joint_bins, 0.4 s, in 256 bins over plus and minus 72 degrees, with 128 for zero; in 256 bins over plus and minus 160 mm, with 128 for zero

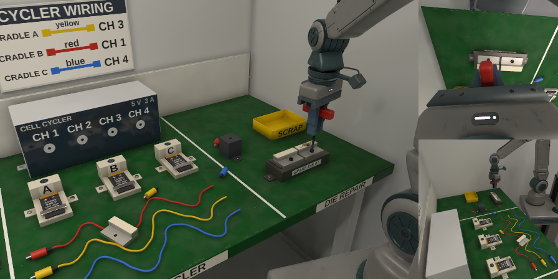R joints -11 2 -12 123 1 55 152, 421 -3 105, 0 0 -100, -45 89 0, 17. Torso joints 366. Camera -254 433 489, 85 -21 -47, -25 -97 -2

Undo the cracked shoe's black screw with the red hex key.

129 128 129 128 129 128 106 1 128
